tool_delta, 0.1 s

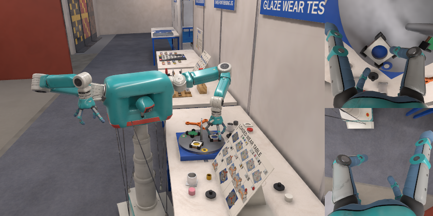R -401 564 1232, 0 100 0, -47 0 -88, 65, tips 0 -39 120, 95 0 110, 0 39 120, -95 0 110. L 306 806 1488, 1 100 0, -100 1 -9, 65, tips 0 39 120, 95 0 109, 0 -39 120, -96 0 109. Base. Camera 897, -2 38 92, 100 4 0

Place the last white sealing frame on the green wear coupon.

R500499500500500500499t500500500i501500499m500500500r498500498 L477471488500499483501t500500500i501500498m500500499r500500500 B500500500
